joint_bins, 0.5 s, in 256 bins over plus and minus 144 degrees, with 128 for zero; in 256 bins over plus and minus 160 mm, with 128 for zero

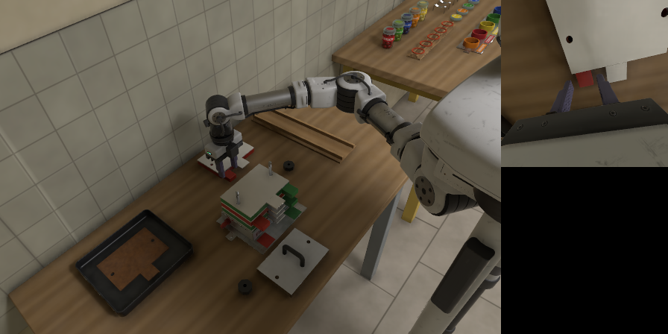R joints 23 90 -94 84 -89 87 -130, 788 191 40, -1 0 -100, 19 -98 0, 44. Torso joints 665. Base. Camera 53 582 856, 60 -39 -70, -60 -80 -7

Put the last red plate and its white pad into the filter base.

128 127 127 128 127 127 127 103 128 128 128 128
